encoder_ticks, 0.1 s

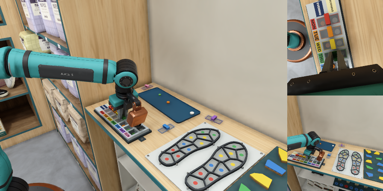R joints 21 -1 104 17 86 60, 596 -134 37, -4 33 -94, 99 11 0, 13. Camera 327 -867 523, 41 79 -46, 87 -49 -7
2285,2036,3233,2243,3026,2731,13

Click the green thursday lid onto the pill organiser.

2283,2038,3247,2243,3012,2729,0
